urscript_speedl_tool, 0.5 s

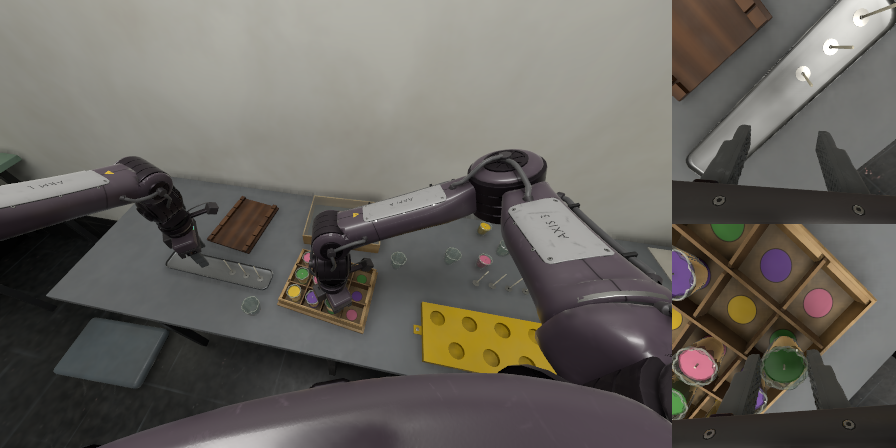R -7 644 241, 0 100 0, 46 0 -89, 40. L -381 595 359, 1 100 0, 45 0 -89, 58. Base. Head -9 52. Camera 1564, 0 79 62, 100 0 0

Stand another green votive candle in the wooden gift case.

speedl(in_tool([-0.001, 0.000, 0.027, 0.00, 0.00, 0.00]), a=5) # right
rq_move(175) # right
speedl(in_tool([0.000, 0.000, 0.000, 0.00, 0.00, 0.00]), a=5) # left
rq_move(121) # left
set_base([0.000, 0.000, 0.000])
set_head([0.00, 0.00])
